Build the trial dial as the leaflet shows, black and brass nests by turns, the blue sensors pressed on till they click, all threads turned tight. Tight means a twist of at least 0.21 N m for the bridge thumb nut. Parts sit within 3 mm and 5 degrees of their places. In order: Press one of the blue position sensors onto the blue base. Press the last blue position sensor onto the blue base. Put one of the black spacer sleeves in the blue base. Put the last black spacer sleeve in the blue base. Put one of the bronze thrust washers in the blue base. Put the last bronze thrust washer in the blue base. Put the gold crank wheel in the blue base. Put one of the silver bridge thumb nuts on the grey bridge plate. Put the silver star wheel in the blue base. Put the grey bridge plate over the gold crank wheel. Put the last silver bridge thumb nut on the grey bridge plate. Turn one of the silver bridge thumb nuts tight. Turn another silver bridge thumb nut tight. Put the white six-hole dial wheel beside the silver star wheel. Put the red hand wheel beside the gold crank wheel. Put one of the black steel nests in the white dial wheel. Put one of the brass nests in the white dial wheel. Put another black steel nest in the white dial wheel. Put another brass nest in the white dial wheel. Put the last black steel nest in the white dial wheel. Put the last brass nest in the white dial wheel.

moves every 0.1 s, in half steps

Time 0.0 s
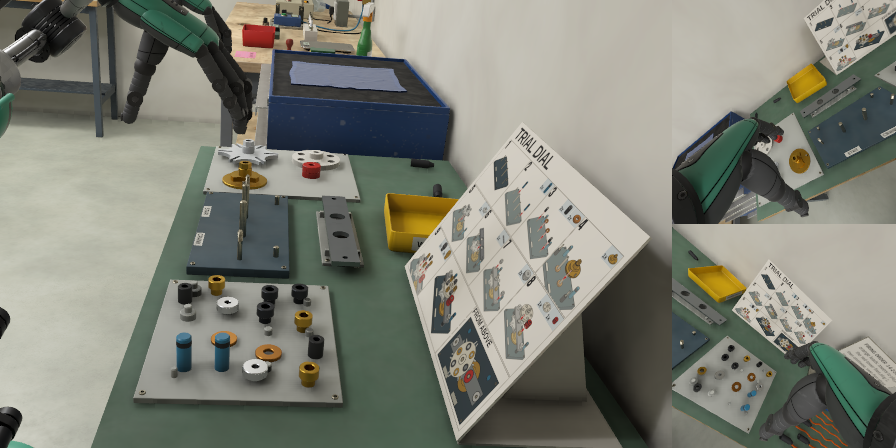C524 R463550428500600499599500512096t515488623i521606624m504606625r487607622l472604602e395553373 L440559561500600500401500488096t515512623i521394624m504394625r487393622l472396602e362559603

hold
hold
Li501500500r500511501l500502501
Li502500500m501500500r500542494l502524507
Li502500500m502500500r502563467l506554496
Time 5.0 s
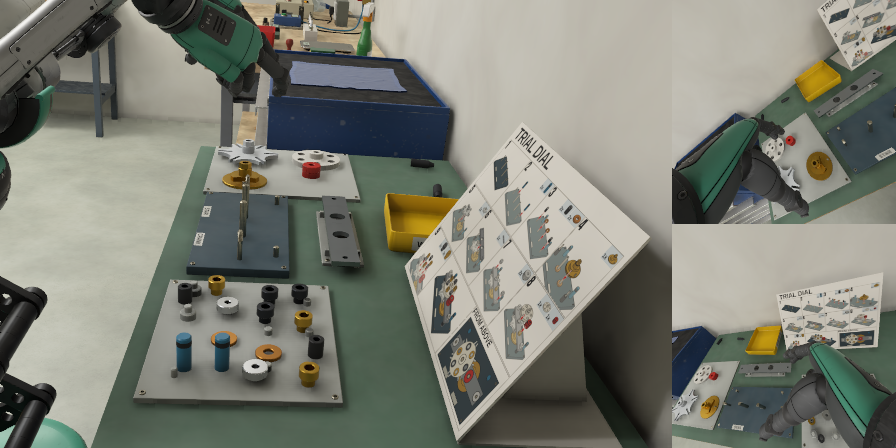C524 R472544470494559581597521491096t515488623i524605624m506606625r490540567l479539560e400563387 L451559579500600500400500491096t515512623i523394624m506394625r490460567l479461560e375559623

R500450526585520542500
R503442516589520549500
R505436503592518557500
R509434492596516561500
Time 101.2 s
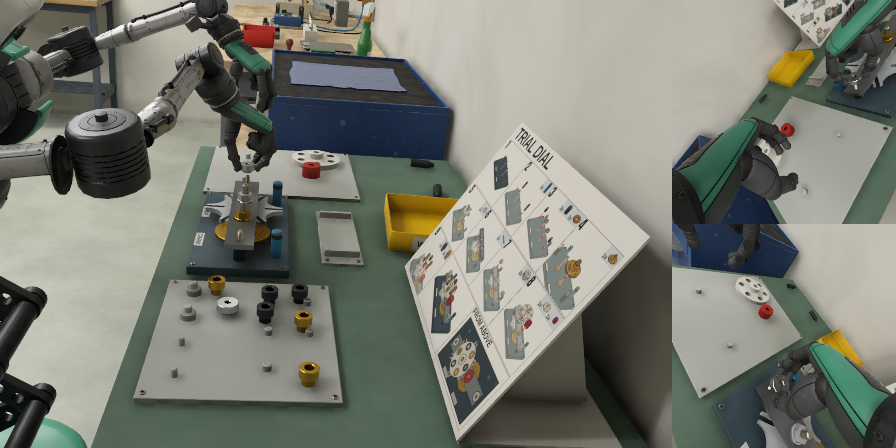C524 R469606553500600499585500553021t515529624i524566625m506565625r490543556l478541551e433573457 L462594611500600500407500537036t515478624i524428626m506428625r490460566l479461559e363576629

hold
R500498500502500499500
R500502500
R499506498502500499500
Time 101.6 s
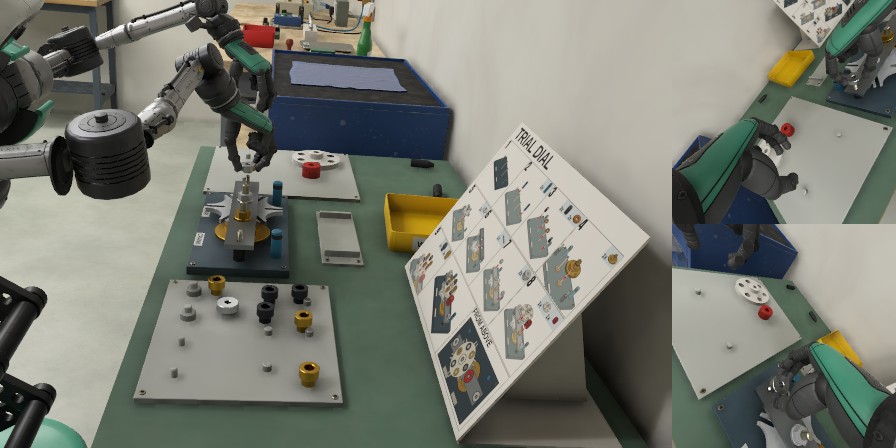C524 R469606553501600500585499553022t515528624i523566625m506565625r490543556l478541551e433574457 L462594611500600500407500537036t515478624i524428626m506428625r490460566l479461559e363576629

R499512498
R500514500
R500510500
hold
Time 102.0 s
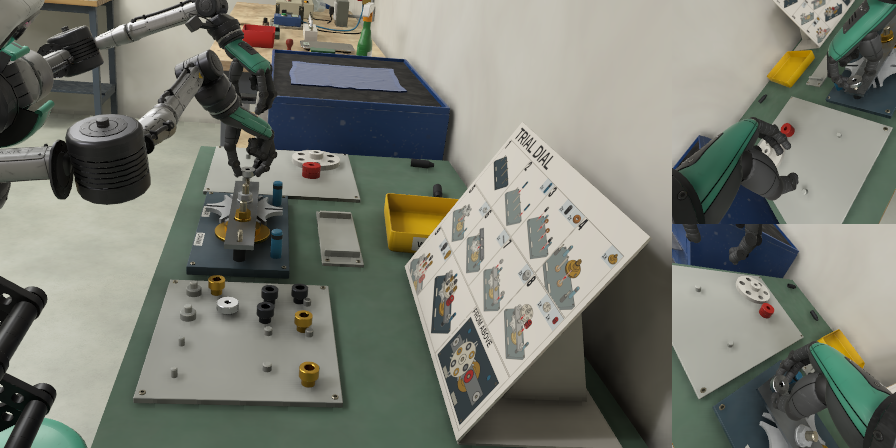C524 R469609553501600501585499553022t515528624i523566625m506565625r490543556l478541551e434575456 L462594611500600500407500537036t515478624i524428626m506428625r490460566l479461559e363576629

hold
hold
Rt501516495
hold
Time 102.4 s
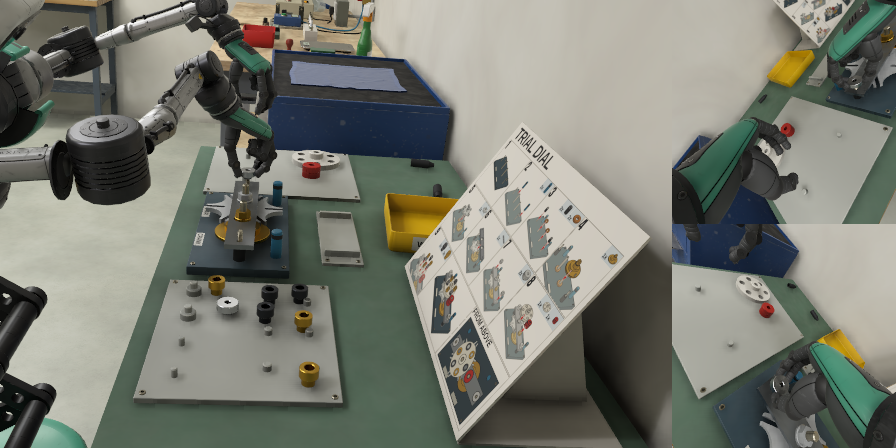C524 R469609553501600501585499553022t515528624i523566625m506565625r490543556l478541551e434575456 L462594611500600500407500537036t515478624i524428626m506428625r490460566l479461559e363576629

R499498498
hold
hold
R499506498t500508498i499495499m500497499
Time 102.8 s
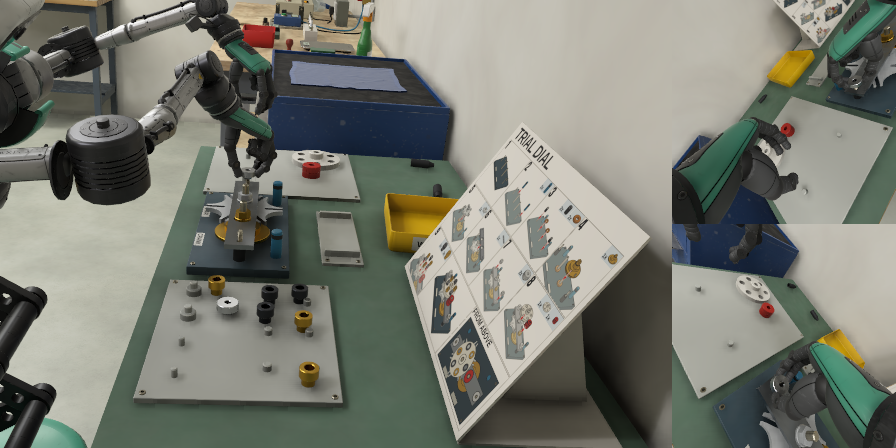C524 R469609553501600501585499553022t515528624i523566625m506565625r490543556l478541551e434575456 L462594611500600500407500537036t515478624i524428626m506428625r490460566l479461559e363576629

R499514498t500499500i500499500m500499500
R499512498i500501500m500501500
Rt500498500i500501500m500501500
Rt500498500i500501500m500502500
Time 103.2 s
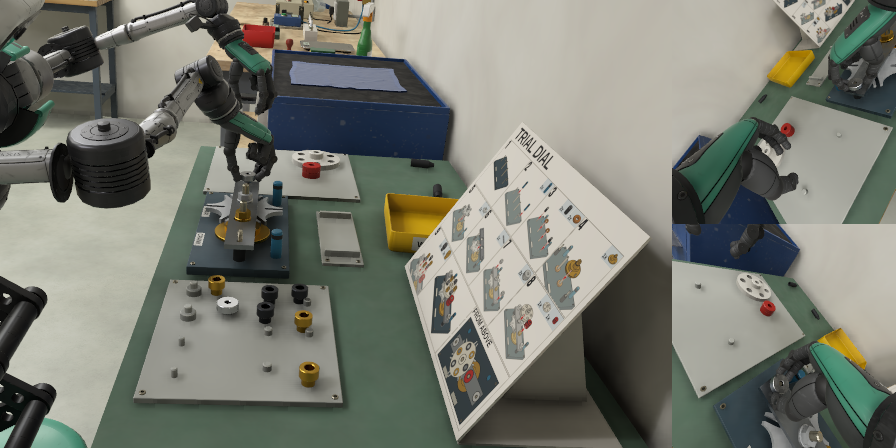C524 R469611553501600501585499553026t515526624i524569626m505567625r490543556l478541551e434576456 L462594611500600500407500537036t515478624i524428626m506428625r490460566l479461559e363576629

R497496497t500497500i500502500m500503500
R498478494t500497500i499503499m500504499
R500462484m500502499
R503460453t500498500i499502499m500501500
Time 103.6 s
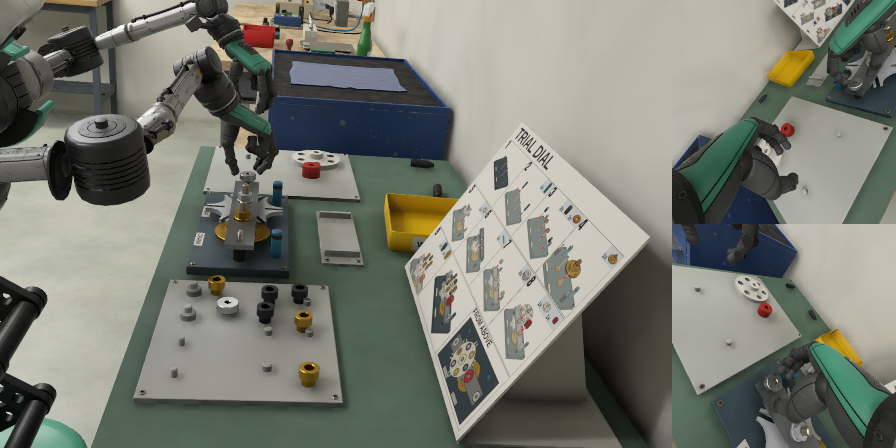C524 R469606551501600501585499553032t515524624i523572625m506570625r490543556l478541551e434575455 L462594611500600500407500537036t515478624i524428626m506428625r490460566l479461559e363576629

R505468421i501500500m500501500r500498503l501498502e503490428
R505482401r500498506l501498505e500494408
R507490397t500499500m501501500r500499505l500499504e493500403
R507496397r500500503l500499503
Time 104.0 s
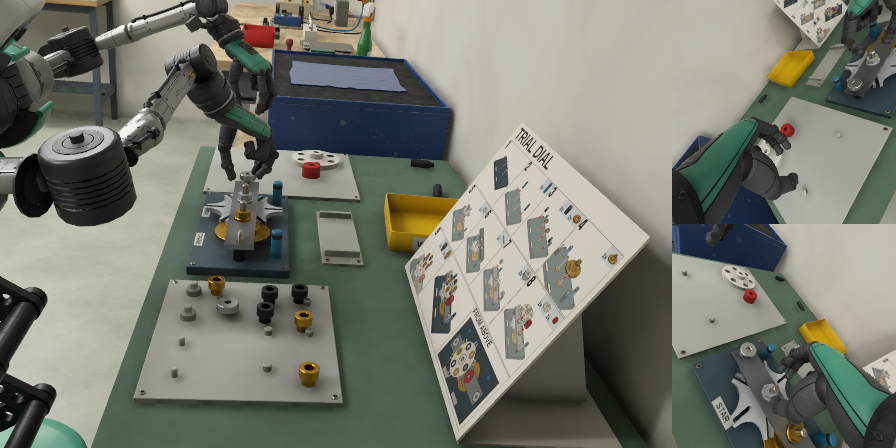C524 R470602530501600501585498553034t515522624i524572625m506571625r490541561l478540555e434574437 L462594611500600500407500537036t515478624i524428626m506428625r490460566l479461559e363576629

R505498398r500500502l500500502
R504502397r500500502
R505502395r500500502l500500502 L500500500
R507502397r500500502e462508415
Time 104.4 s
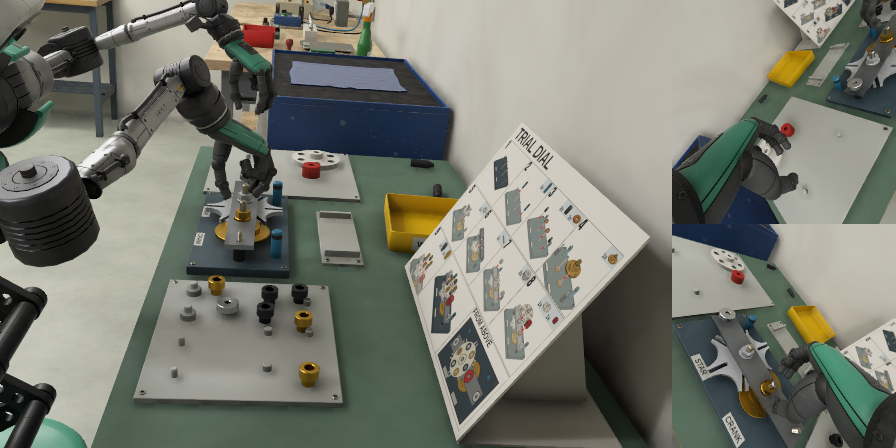C524 R471603508501600501585499553034t515522624i524571625m506571625r490541564l478539558e428577417 L462594611500600500407500537036t515478624i524428626m506428625r490460566l479461559e363576629

R505502398r500500502l500500502
R505502398r500500502l501500502
R507506397
R508508398
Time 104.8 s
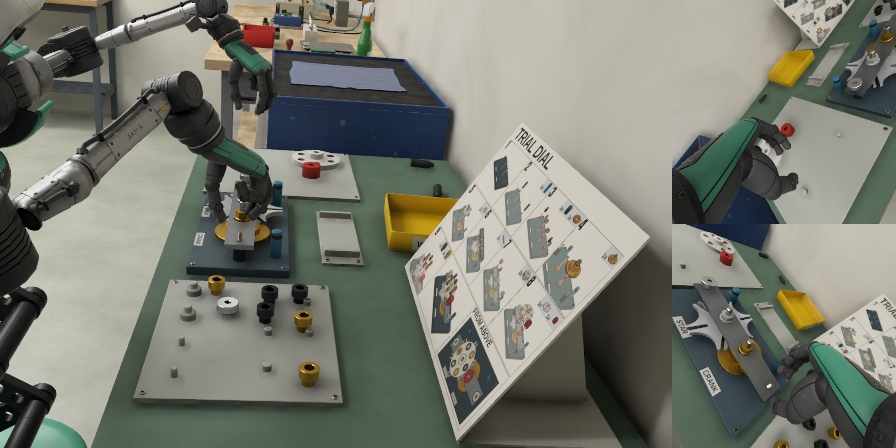C524 R472604486501600501585499553034t515522624i524571625m506571625r490541566l479539560e418580400 L462594611500600500407500537036t515478624i524428626m506428625r490460566l479461559e363576629

R506510400
R505512398e437506441
R503518399e433502446 Le500496500
R504526404e435504455
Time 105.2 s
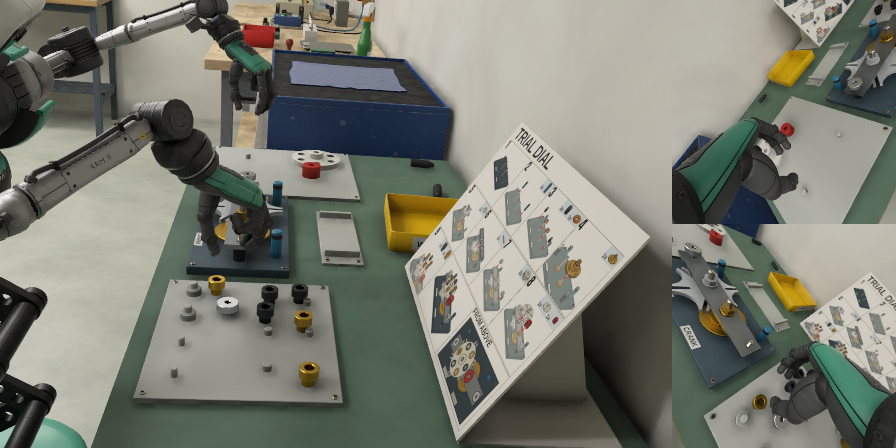C524 R473607464501600501585499553034t515522624i524571625m507571625r490541566l479539560e404582387 L462594611500600500407500537036t515478624i524428626m506428625r490460566l479461559e363576629

R505530411
R504540435
R503538462
R502524483
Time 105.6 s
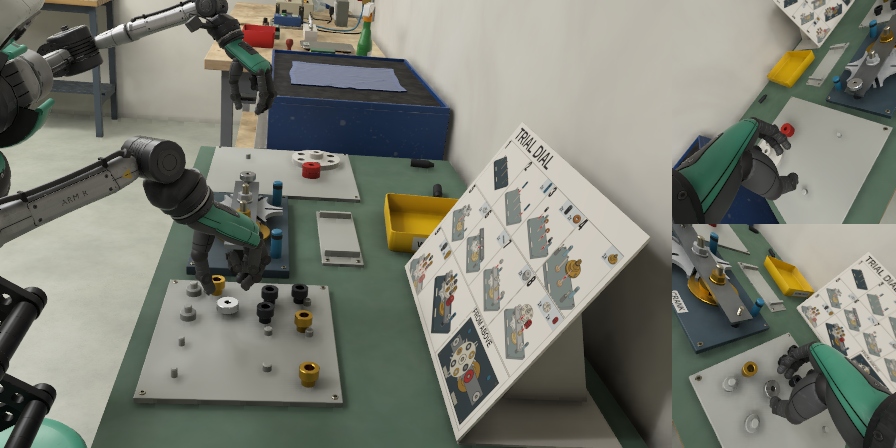C524 R473615452501600501585499553034t515522624i524571625m507571625r490541566l479539560e393583381 L462594611500600500407500537036t515478624i524428626m506428625r490460566l479461559e363575629

hold
hold
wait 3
R500500503
hold
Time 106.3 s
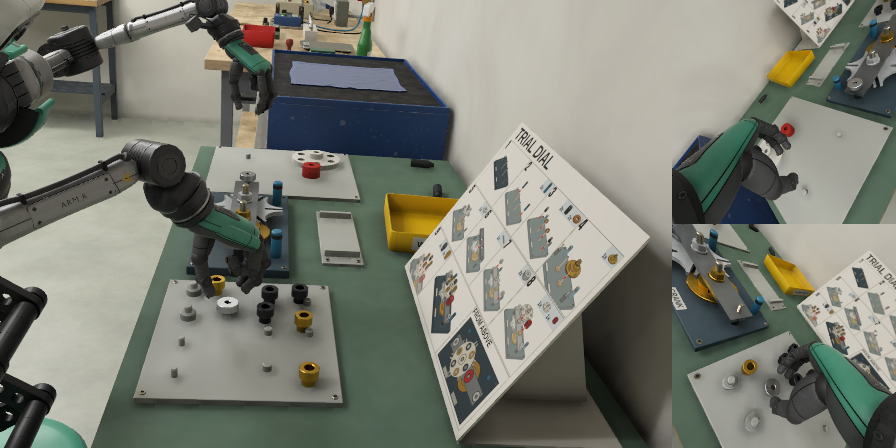C524 R474615452501600501585499553034t515522624i524571625m507571625r490541566l479539560e393583381 L462594611500600500407500537036t515478624i524428626m506428625r490460566l479461559e363575629

hold
hold
R500516500
R500530500t500502500i500499500m500498500
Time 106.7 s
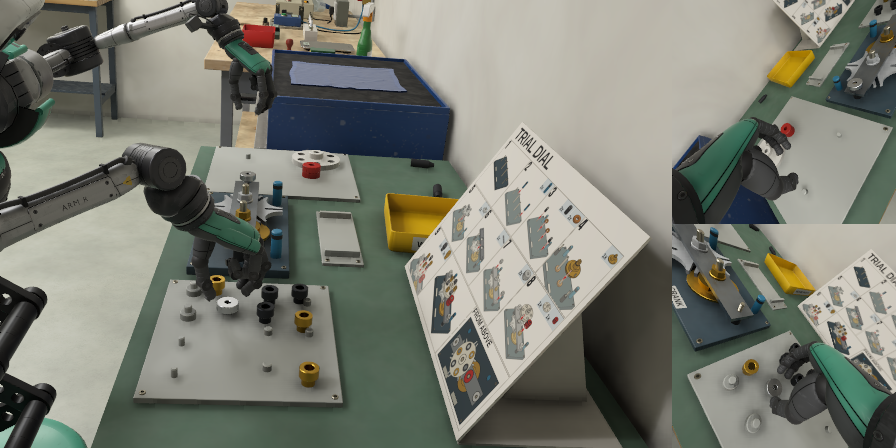C524 R474618452501600501585499553034t515522624i524571625m507571625r490541566l479539560e393584381 L462594611500600500407500537036t515478624i524428626m506428625r490460566l479461559e363575629

R500532500500502503500t500504500i500497500m500496500
R500526500
R500514500500500500500t500503500i500497500m500496500
Rt500503500i500497500m500496500
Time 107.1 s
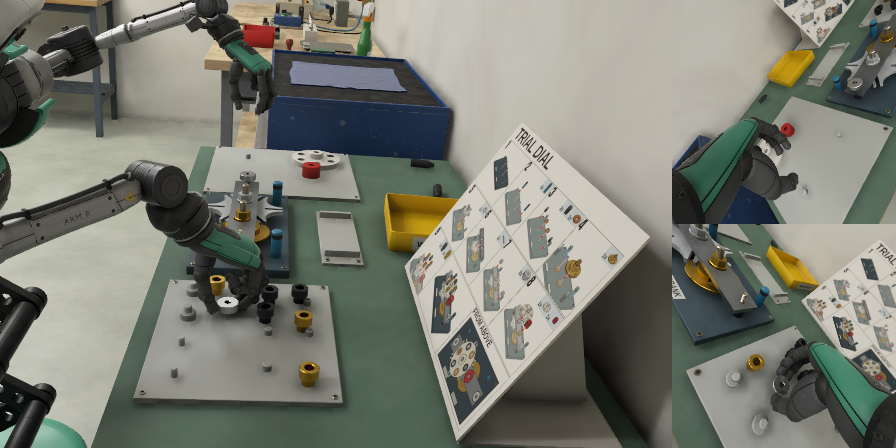C524 R474622452500600501585500552026t515526624i524568625m506567625r490541566l479539560e393585381 L462594611500600500407500537036t515478624i524428626m506428625r490460566l479461559e363575629

Rt500498500i500497500m500496500
Rt500498500i500497500m500501500
Ri500497500
Ri500496500
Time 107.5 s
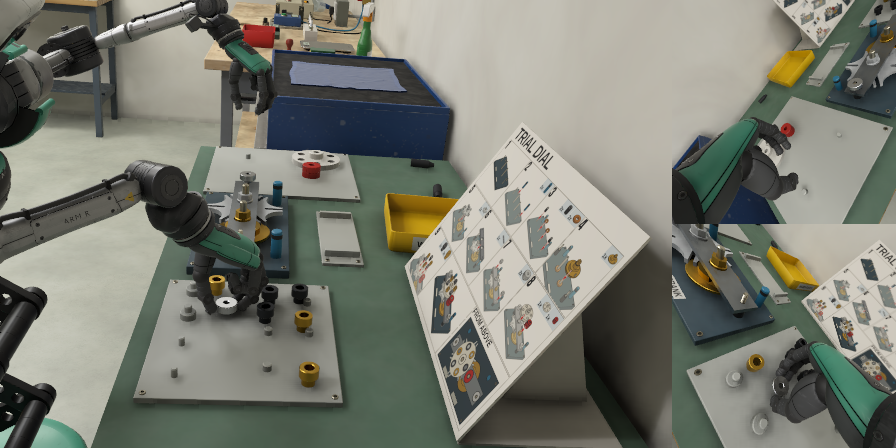C524 R474622452500600501585500552027t515524624i524565625m507567625r490541566l479539560e393585381 L462594611500600500407500537036t515478624i524428626m506428625r490460566l479461559e363575629

Rt500504500i499500500m500498500
Rt501513497i499496499m499493498r500500498l500500498
Rt501515497r500500497
Rt501511497m500495498l501500497
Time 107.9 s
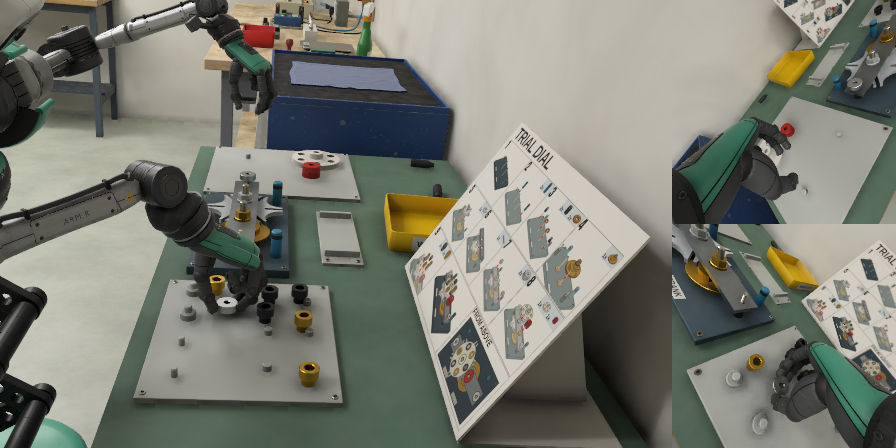C524 R474622452500600501585500552023t515526624i524565625m506565625r490541564l479539558e393585381 L462594611500600500407500537036t515478624i524428626m506428625r490460566l479461559e363575629

R500498500t501513497i499493498m500494498r500500497 L500498497500498500500
R500488500500494500500t501514496i499492497m500493497r500500497l501501497 L502492483500488500500
R498474501500486500500t501516496i499490497m500491497r500500497 L504486466500476500500
R499462506500476500500t501517495r500500497l500500498 L505486452500470500500
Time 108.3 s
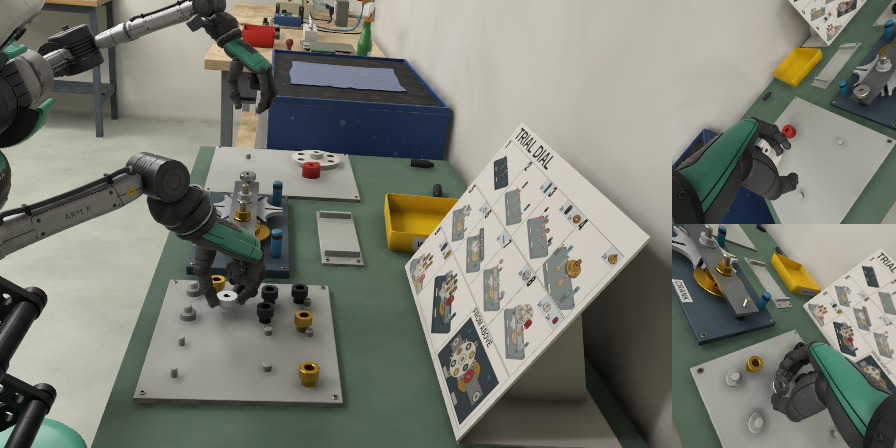C524 R474619453500600501581500558023t515527624i524564625m506564625r490541560l479540555e393584381 L463592606500600500403500525036t515478624i524428626m506428625r490460566l479461559e363575629

R500458510500466500500l500500498 L504490445500466500500
R499458518500462500500t502520494i498490497m499491496r500501497l500500498 L506494444500466500500
R499462524500462500500t503522493i498489497m499489496l500501498 L506496444500466500500
R500466531500464500500t503523493 L506498444500464500500
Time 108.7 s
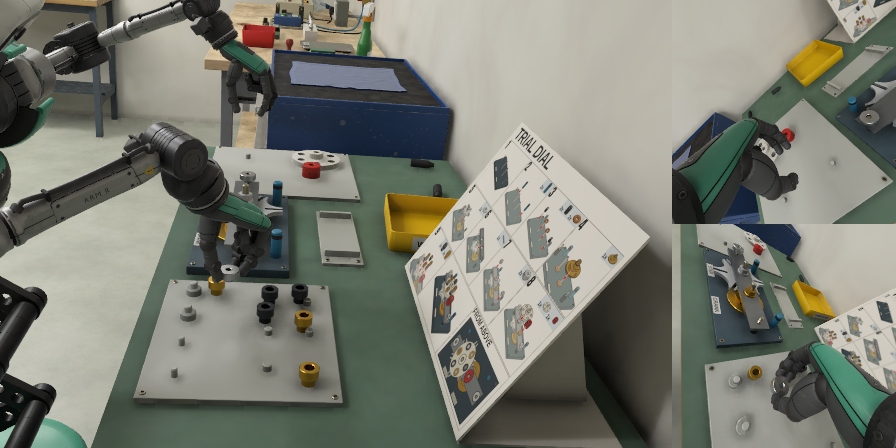C524 R474610457500600500562500578022t515527624i524564625m506564625r490541557l479540552e398584383 L464591594500600500400500500036t515478624i524428626m506428625r490460566l479461559e367573628

R501472536500464500500i498488496r499501499l500501499e536492522 L506498444500464500500
R499476540500464500500l500501499 L507498445500464500500e537474485
R498482542501464502500 L507500445500464500500
R500486544503464500500 L506500444500466500500
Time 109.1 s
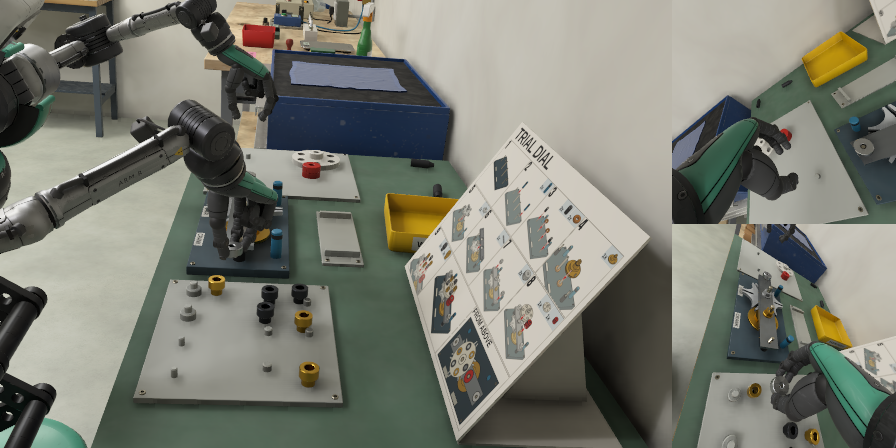C524 R474606466499600501539500592022t515527624i524564625m506564625r490542557l478541551e406582389 L465590582500600500403500474036t515478624i524428626m506428625r490460566l479461559e375568625

R498492545502464499500 L506504444500466500500
R498492545500464500500 L507504445500464500500
R498494545500462500500 L506506444500464500500
R498496545502462499500 L507510445500466500500e552472463
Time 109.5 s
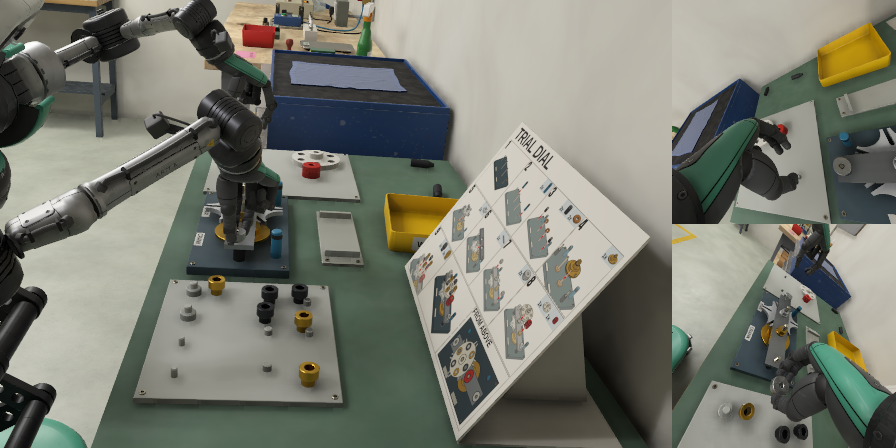C524 R473604476499600501512499599022t515527624i523564625m506564625r490542556l478541551e415583397 L467592570500600500413500450036t515478624i524428626m506428625r490460566l479461559e386563619

R498498545502464499500 L506516447500466500500
R498500545500464500500t501523493r500501499 L505520449500464500500
R498502545500464500500 L505526452500464500500
R500506544500464500500 L506534459498466501500
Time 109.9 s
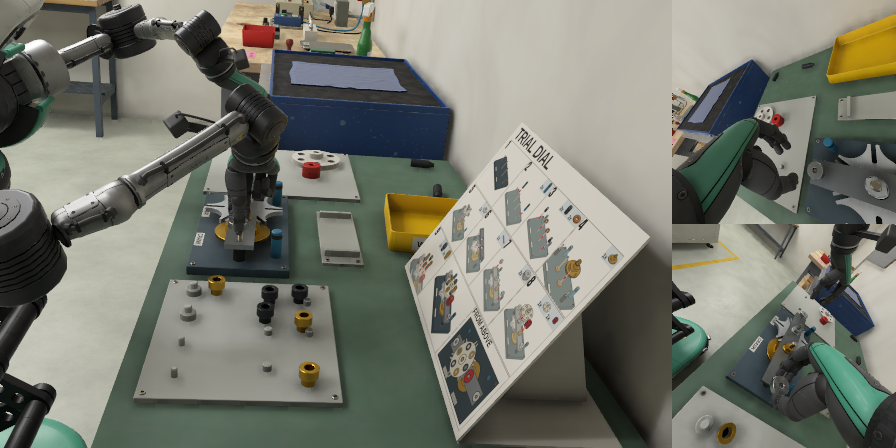C524 R473605484500600501488499599022t515527624i523564625m506564625r490543556l478542551e422584406 L468596560500600501427500431036t515478624i524428626m506428625r490460566l479461559e397559610

R497508538500468500500 L504542466498466501500e541500462
R498506523500480500500t501519494i499490497m500492497 L501546479500468500500e528490467
R499500508t501516496i499492498m500494498 L500542487500472500500e520490474
L501524494500482500500e512492483
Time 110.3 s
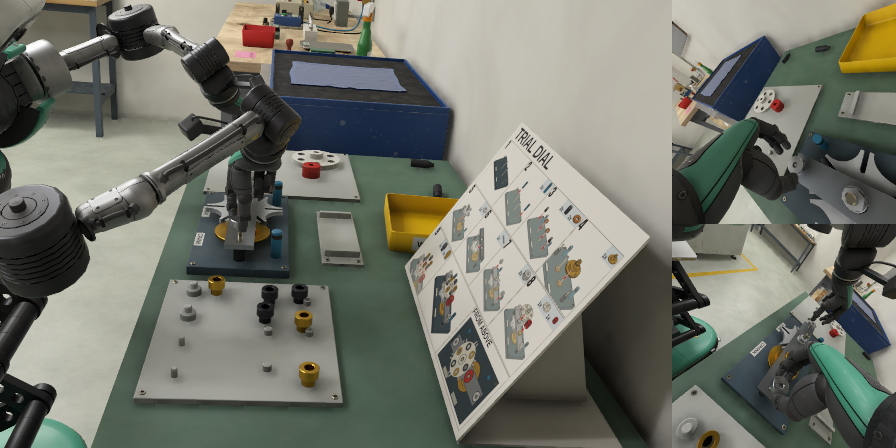C524 R473606489499600501473499596022t514527624i524564625m506564625r490543556l478542551e426584413 L469606555499600500447500415036t515478624i524428626m506428625r490460566l479461559e404558603

Rm500493497 L499508498
Rt501516496
hold
hold
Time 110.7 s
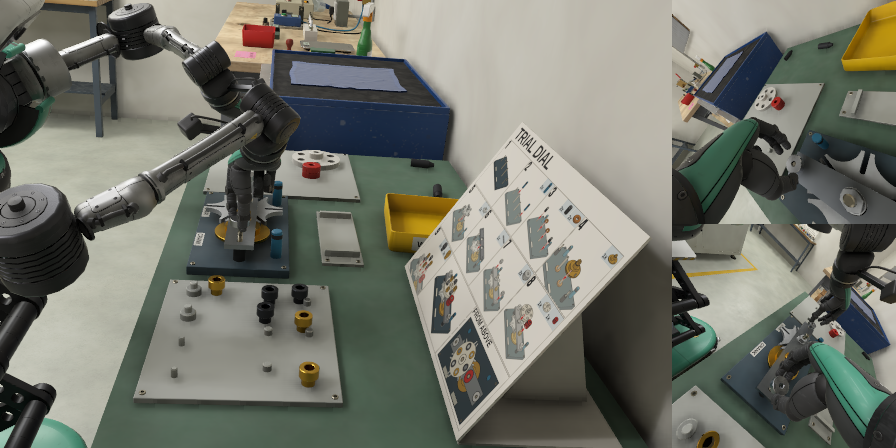C524 R473606490499600501473499596023t514526624i524564625m506564625r490543556l478542551e426584413 L469607555499600500448500415036t515478624i524428626m506428625r490460566l479461559e405557602

R500502503
R499506506500500497500
R498506504
R498504501
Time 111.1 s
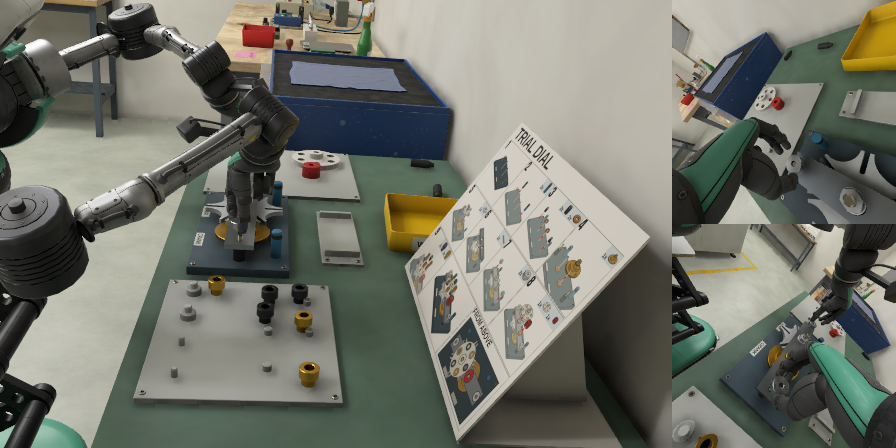C524 R473607490501600501473500596023t514526624i524564625m506564625r490543556l478542551e426585413 L469606555499600500447500415036t515478624i524428626m506428625r490460566l479461559e405557602

R500508500
R500512500
hold
hold
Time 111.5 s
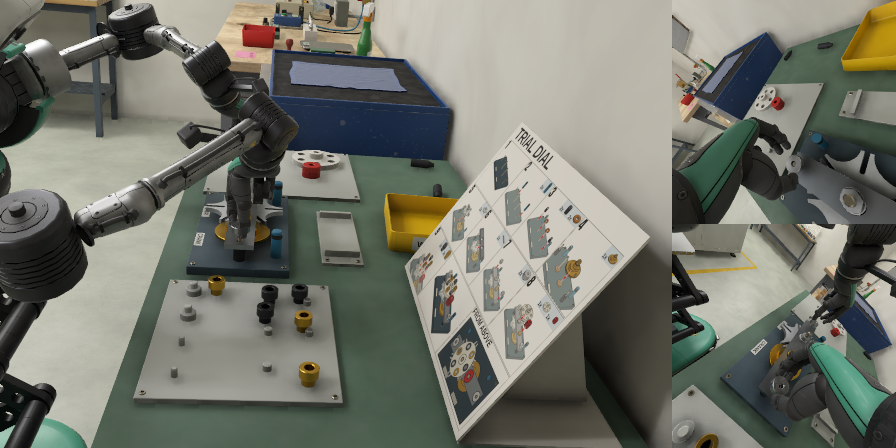C524 R473609490501600501473500596023t514526624i524564625m506564625r490543556l478542551e426586413 L469606555499600500447500415036t515478624i524428626m506428625r490460566l479461559e405557602

hold
hold
L499512498
L499524498
L499526498
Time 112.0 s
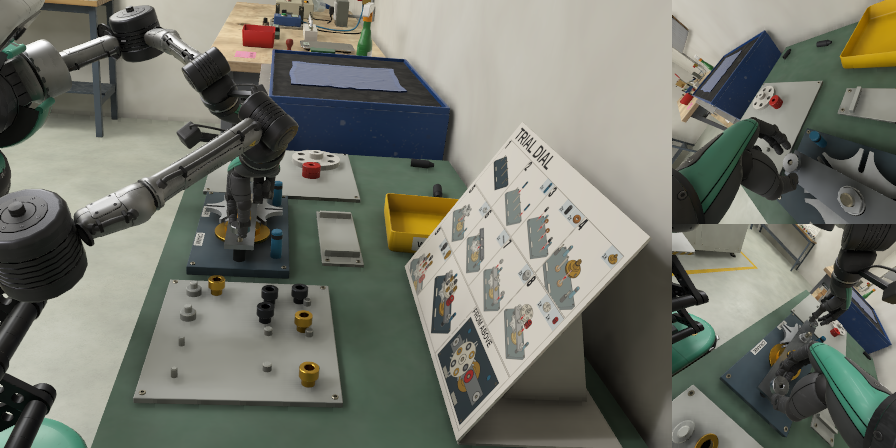C524 R473609490501600501473500596023t514527624i524564625m506564625r490543556l478542551e426586413 L468610555499600500447500415036t515478624i524428626m506428625r490460566l479461559e405558602

L500522500t500497500i500503500m500503500
L500512500t500495500i500506500m500505500
Lm500505500
Lt500496500i500506500m500505500
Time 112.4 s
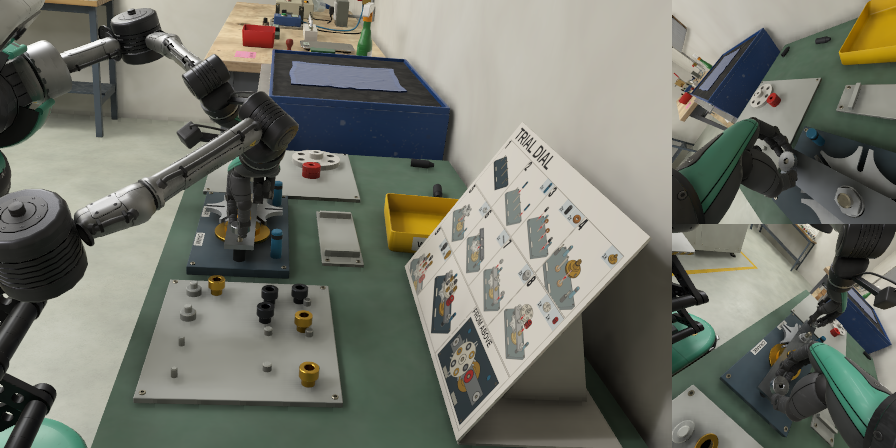C524 R473609490501600501473500596023t514527624i524564625m506564625r490543556l478542551e426586413 L469612555499600500447500415027t515474624i524433626m506432625r490460566l479461559e405560602

Lt500496500i500506500m500505500
Lt500501500i500501500m500501500
Lt500494499i499503499m500502499r500500499l500500499
R499500498 Lt501487496i499506497m500505497r500500497l500500498
R500508500t501514496m500494498 Lt502483495i499509497m499508497l501500497
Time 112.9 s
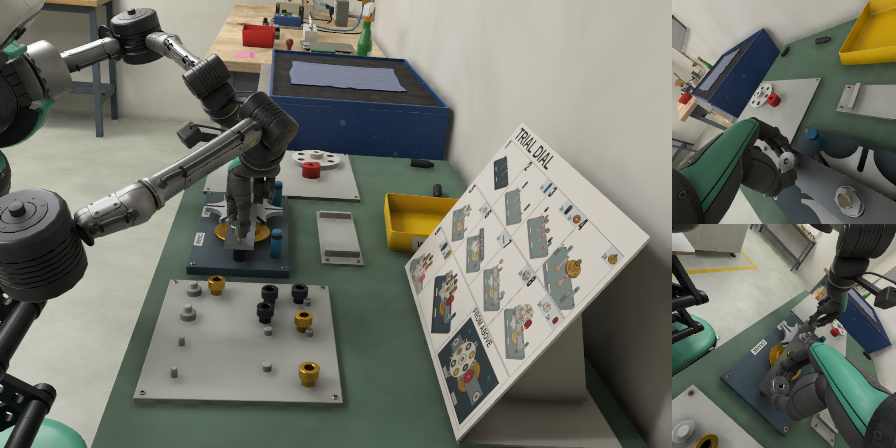C524 R473609490501600501473500596023t514527624i524564625m506564625r490543556l478542551e426586412 L469612555499600500447500415023t515473624i524435625m506434625r490460565l479461558e405560602

R500514500500508500500t501513497i499493498 L499498498502506499500r500500497
R499512498498542501500e481498467 L499498498500540500500t502484496i498509498r500500497l501499497
R497504497498578501500t501512497m500494498e467488444 L499498498498578501500r500500497
R497500497498596501500 L497498500499596498500t501484496r500500497l500500498
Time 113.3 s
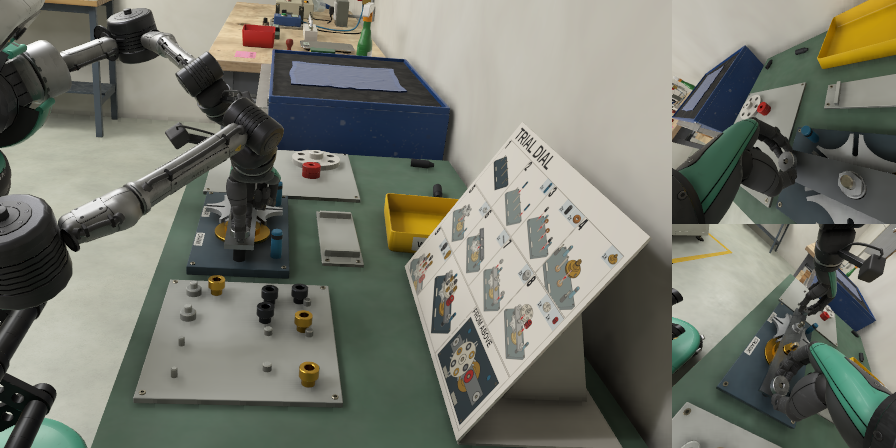C524 R473611490500600500502500600023t514527624i524564625m507565625r490543556l478542551e422585406 L469612555499600500425499433022t516472624i524435625m505435625r490460561l479460555e401561608

R499500498500600500500t503514496m499492497 L499500498499600498500m501508497r500499497l500500498e432526563
R499502498500600500500t504515496i499492498m499491497 L499500498500600500500
R499500498500600500500t504516496 L497500500498600501500
R499502498500600500500i498491498 L497500500498600501500r500499498l500499499
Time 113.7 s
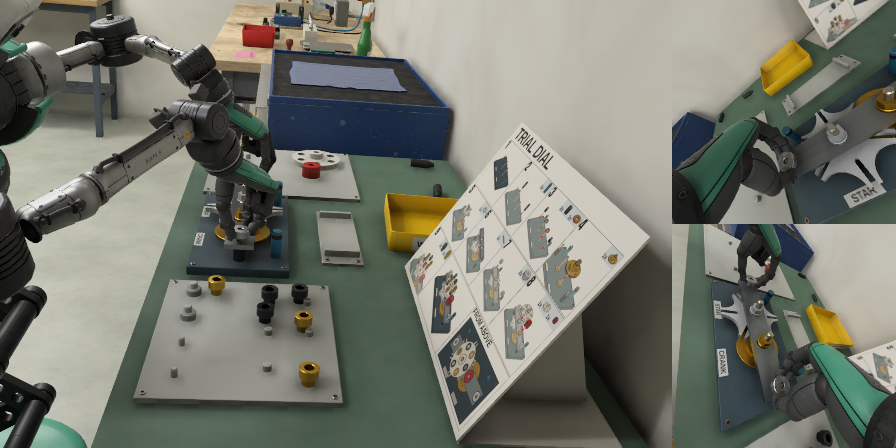C524 R473611490499600500568500573022t514527624i524564625m506566625r490543556l478542551e417581400 L468612555499600501400499501022t515472624i524435626m506434625r490459558l479460553e388567619

R499502498500600500500t503515496i498491497 L498500501499600498500
R497500500499600498500 L498498501499600498500e486518511
R499500498499602498500e538476554 L498498501500600500500r499499499l500499499
R500500500498602501500 L500498500500600500500
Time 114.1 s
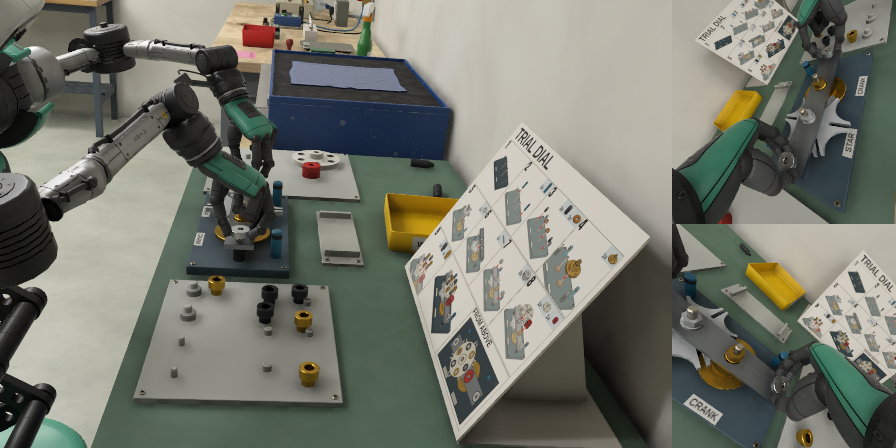C524 R473611490500600501600500509022t514528624i524564625m506565625r490543556l478542551e422577406 L468612555499600501426499567022t515472624i524435626m506434625r490458556l478459552e385572622

R498500501498600501500 L500498503500602500500
R498502501498600501500e534460583 L500498503500602500500
R498502501498600501500e522428588 L500498503500602500500
R497502503496600501500e511416589 L500498503500602500500
